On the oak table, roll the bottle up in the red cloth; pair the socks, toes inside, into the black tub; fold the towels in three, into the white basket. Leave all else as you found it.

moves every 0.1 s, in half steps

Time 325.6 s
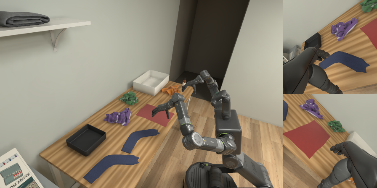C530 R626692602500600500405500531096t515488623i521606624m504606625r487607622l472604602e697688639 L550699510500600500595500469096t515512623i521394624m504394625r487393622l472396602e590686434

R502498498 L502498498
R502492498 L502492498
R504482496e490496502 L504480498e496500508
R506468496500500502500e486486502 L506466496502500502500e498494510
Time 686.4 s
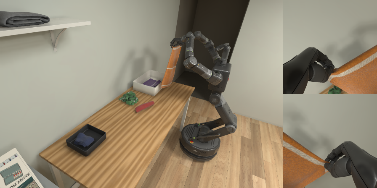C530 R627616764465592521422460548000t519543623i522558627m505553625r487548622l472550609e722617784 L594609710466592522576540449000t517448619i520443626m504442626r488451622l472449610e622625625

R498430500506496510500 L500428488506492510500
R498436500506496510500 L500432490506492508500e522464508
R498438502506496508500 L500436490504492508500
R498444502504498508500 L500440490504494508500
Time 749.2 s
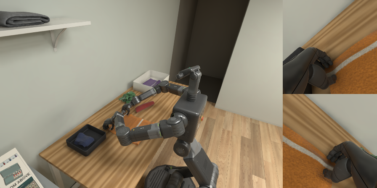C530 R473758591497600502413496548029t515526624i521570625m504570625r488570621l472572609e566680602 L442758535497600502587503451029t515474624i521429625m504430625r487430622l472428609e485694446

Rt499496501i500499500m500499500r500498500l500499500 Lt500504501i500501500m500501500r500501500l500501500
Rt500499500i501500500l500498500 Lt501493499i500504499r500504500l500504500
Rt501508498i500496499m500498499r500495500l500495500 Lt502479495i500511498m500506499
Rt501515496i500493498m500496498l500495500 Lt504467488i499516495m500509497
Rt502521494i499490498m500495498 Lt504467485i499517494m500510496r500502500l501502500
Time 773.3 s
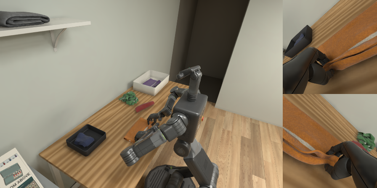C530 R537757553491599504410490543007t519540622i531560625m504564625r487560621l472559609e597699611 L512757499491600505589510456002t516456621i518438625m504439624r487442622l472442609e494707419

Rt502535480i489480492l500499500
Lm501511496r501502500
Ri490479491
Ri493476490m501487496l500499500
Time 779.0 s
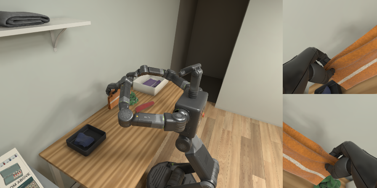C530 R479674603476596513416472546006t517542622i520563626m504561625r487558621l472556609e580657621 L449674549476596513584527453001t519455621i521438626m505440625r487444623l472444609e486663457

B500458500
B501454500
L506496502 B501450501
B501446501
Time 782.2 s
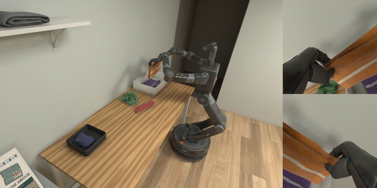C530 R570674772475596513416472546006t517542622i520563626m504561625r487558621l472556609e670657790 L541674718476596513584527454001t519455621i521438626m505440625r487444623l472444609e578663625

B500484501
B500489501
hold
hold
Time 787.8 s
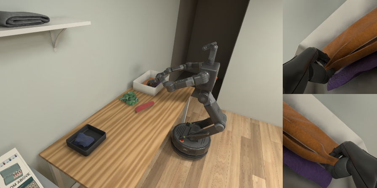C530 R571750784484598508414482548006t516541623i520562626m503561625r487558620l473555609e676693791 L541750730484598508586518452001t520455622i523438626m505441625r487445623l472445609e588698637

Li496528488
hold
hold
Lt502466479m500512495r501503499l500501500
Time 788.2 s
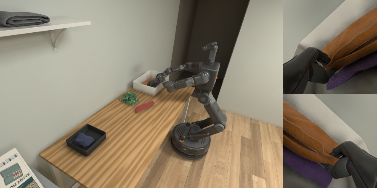C530 R572750784485599508414483548006t516541623i520562626m503561625r487558620l473555609e676693791 L542750730484598508586518452001t520456622i523438626m505441625r487445622l472445609e588699636

hold
R502498498
Lm500512494
hold
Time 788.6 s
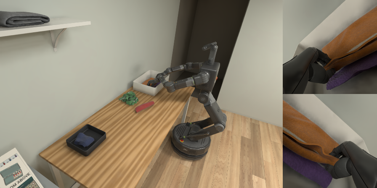C530 R572750784485599508414483548006t516541623i520562626m503561625r487558620l473555609e676693791 L542750730484598508586518452001t520456622i523438626m504441625r487445622l472445609e588699636

hold
hold
R504498498t505536479 Lt501467480
Rt503526487i500479492m501491496r501499500l499502500 L502498498500500498500t499477488i497521492m501509496r500500499l500498500
R504498498498500498500t500506498i501491497m501496499r500502501l499506500 L504498498t497497499i497509497m501502499r500496499l500494500
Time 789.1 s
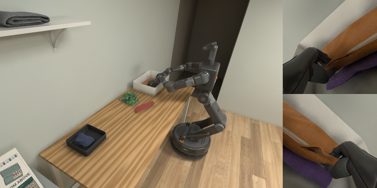C530 R572750784485599508414483548006t517541623i520562626m503561625r487558620l473555609e676693791 L542750730485599508586517452001t520456622i523438626m503441625r487446622l472445609e588699637

R504498498498500496500t499494501i501498499m501500500r500503501l500507500 L504496496498500496500t495509502i498503499m501499500r500494499l500493500
R504496498498500496500t498489501i500502499m500503500r500506501l501508500 L506496496498500496500t495516502i498498499m501495500r500490500l500491500
R504496496498500496500t497493501i499499499m500501500r500503500l500504500 L504496496498500496500t495511502i499502499m501499500r500496500l501497500
R504496496498500496500t497490500i499505499m500506500r500506500l500507500 L504496498498500496500t496513501i499496499m501494500r500494500l501493500
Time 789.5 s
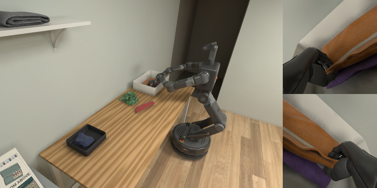C530 R573750784487599507413486548017t516531624i521563625m504563625r488563622l473564609e676693791 L543750729487599507586515452016t515469624i521437626m504438625r487437622l472436609e588698636

R506494496498500496500i499503499m500504500r500502500l500503500 L504496498498498496500t499504500i500498499m500496500r500499500l500497500
R506496498498500496500t499492500i500508500m500509500r500506500l500507500 L506496498498500496500t500506500i500492499m500492500r500493500l500492500
R506496498498500496500t500499500i500504500m500505500r500503500l500503500 L506496498498500496500t501499499i500498500m499498500r500498500l500498500
R504494498498500496500t501497500i500506500m500509500r500506500l500506500 L504494498498500496500t501504500i500494501m500495500r500493500l500493500
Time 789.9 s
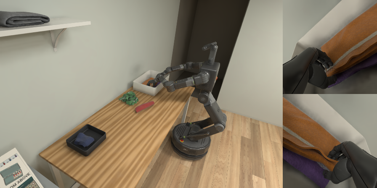C530 R573750783490599505413489548032t514523624i521569625m504570625r488568622l472570609e675692791 L543750729490599505587512452028t514475625i521432625m504432625r487432622l472430609e588698637

R504494496498500496500i500503500m500503500l500504500 L504494498498500494500t501501500i500498501m500498500r500497500l500497500
R504494496498500494500t501496500i500504500m500503500r500505500l500506500 L504494496498500494500t500506500i500494500m500494500r500494500l500494500
R506494496498500494500t500497500 L506494496498500494500t500502500i500498500m500498500r500499500l500499500
R506494496496500492500t500496500i500504500m500502500r500504500l500505500 L508492496496500494500t500506500i500494500m500495500r500495500l500495500
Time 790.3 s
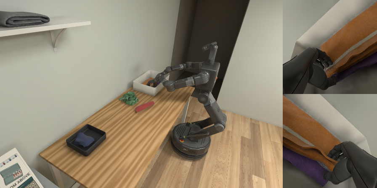C530 R574749783494600504413493548039t515521624i521573625m504574625r487574622l472576609e675691791 L544750728494600504587507452036t515479624i521428625m504427625r487427622l472425609e587697637

R508492496496500492500l500503500 L508492496496500492500t500502500i500498500m500499500r500498500l500498500
R510488496494500490500t500497500m500502500r500503500 L510488496494500490500t500504500i500496500m500496500r500496500l500496500
R512484494492500486500t500498500i500502500r500502500l500501500 L512486492492500486500t500502500i500499500m500498500
R514478494492500484500m500501500l500501500 L514478492492500484500t500503500i500498500m500497500r500497500l500497500
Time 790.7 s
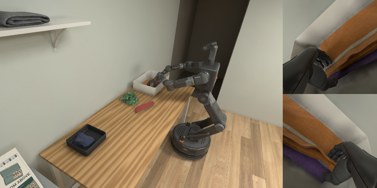C530 R576748782500600500412500548045t515517624i521576625m504577625r487577622l472579609e674689791 L546748728500600500587500451043t515482624i521424626m504424625r487424622l472422609e587695638

R516476490492500484500i500500501 L516476492492500484500t500501500m500499500r500499500l500499500
R518476490494500486500e492478502 L516476492492500486500
R516476490494500490500i500499500m500499500r500499500l500499500 L518476490494500488500m500501500r500501500
R516474492496500492500 L516474490496500492500
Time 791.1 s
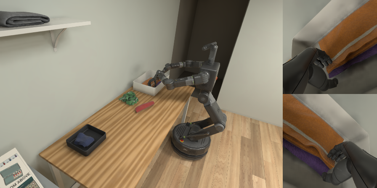C530 R579744780509599495413511548046t515517624i521577626m504577625r487577622l472579609e673686792 L549744726510599494587489452045t515483624i521423626m504423625r487423622l472421609e586692639

R512470494i500499500m500499500r500498500l500498500 L512470492t500499500i500501500l500501500e492480496
R506454492t500501500r500499500l500499500 L506454492
R502438492502500504500r500499500l500499500 L500436490502500504500r500501500l500501500
R498420488504500508500t500505500i500498500m500498500r500495500l500495500 L496420486504500508500t500499500i500501500m500501500
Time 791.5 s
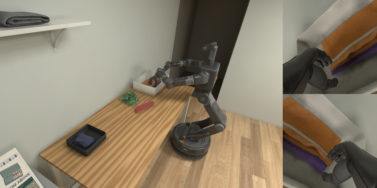C530 R580736779510599494413512548044t515517624i521576626m504576625r487576622l472578609e673682793 L550736724510599494587488452044t515483624i521424626m504424625r487423622l472421609e584688637

R500416486506500510500t500501500i500499500m500499500r500499500l500499500 L496416480506500510500l500501500
R498416484506500512500r500501500l500501500e498466506 L493418474506500512500
R498424482506500512500t500499500r500502500l500502500e500466506 L491424470506500512500i500501500r500501500
R498432478506500514500 L491432464506500514500t500499500m500501500
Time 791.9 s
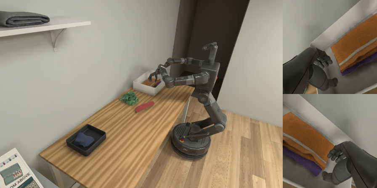C530 R580723777504600498413505548042t515519624i521575626m504575625r487575622l472577609e674676795 L549722721504600498587495452042t515482624i521425626m504425625r487424622l472422609e582683631

R499438476508500514500i500499500 L491436462508500514500m499500500l500501500
R500446478506500512500t500501500m500499500 L491446462508500512500m500501500
R500454482506500510500 L493456470506500510500
R500472488 L496472482
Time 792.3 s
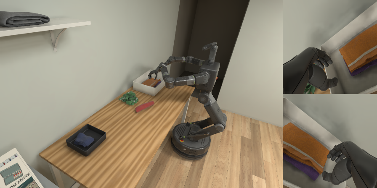C530 R579711773495600503413494548040t515519624i521574626m504574625r487575622l472577609e674673795 L546710714495600503587506452041t515481624i521425626m504425625r487425622l472423609e582680623

R502486494 L500486492
hold
hold
hold
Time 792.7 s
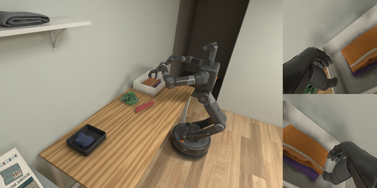C530 R578709772494600503413493548040t515519624i521574626m504574625r487575622l472577609e673672795 L546709713494600504587507452041t515481624i521425626m504426625r487425622l472423609e582679622

B500505500
B500512500
B500522500
B500530501
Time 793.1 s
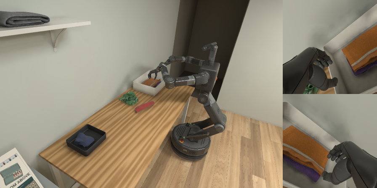C530 R577709769494600503413493548040t515519624i521574626m504574625r487575622l472577609e671672791 L544709710494600503587507452041t515481624i521425626m504426625r487425622l472423609e580679618

B500539501
B500546500
B501552500
B501557501
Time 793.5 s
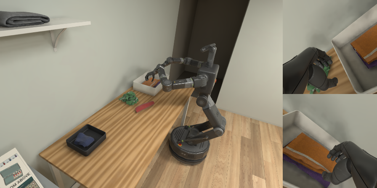C530 R569709754494600503413493548040t515519624i521574626m504574625r487575622l472577609e662672775 L536709695494600503587507452041t515481624i521425626m504426625r487425622l472423609e571679602

B500561501
B500565500
B500566500
B500568501
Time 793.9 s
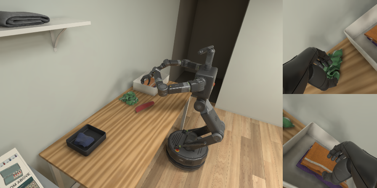C530 R554709728494600503413493548040t515519624i521574626m504574625r487575622l472577609e649672752 L521709669494600503587507452041t515481624i521425626m504426625r487425622l472423609e558679579

B500567501
B501564501
B501562501
B500558501
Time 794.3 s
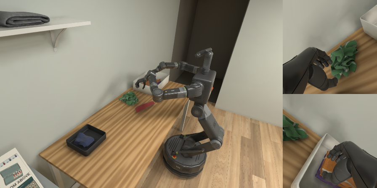C530 R540709704494600503412493548040t515519624i521574626m504574625r487575622l472577609e635672728 L508709644494600503588507452041t515481624i521425626m504426625r487425622l472423609e544679554

B500552500
B500547500
B500539500
B500531501
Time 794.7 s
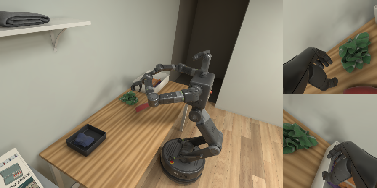C530 R530709686494600503412493548040t515519624i521574626m504574625r487575622l472577609e625672710 L498709626494600504588507452041t515481624i521425626m504426625r487425622l472423609e535679537

B500523501
B500514500
B500506500
hold
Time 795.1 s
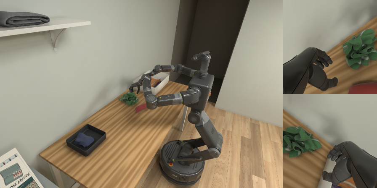C530 R527709680494600503412493548040t515519624i521574626m504574625r487575622l472577609e622672704 L494709621494600504588507452041t515481624i521425626m504426625r487425622l472423609e531679531

hold
hold
hold
hold
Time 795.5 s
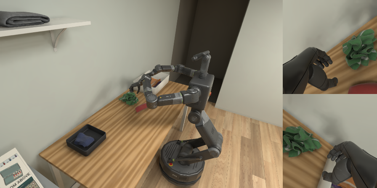C530 R527709680494600503412493548040t515519624i521574626m504574625r487575622l472577609e622672704 L495709621494600503588507452041t515481624i521425626m504426625r487425622l472423609e532679531

hold
hold
R502498500 Lm500499500l500499500
R498502498 L502496496506498498500
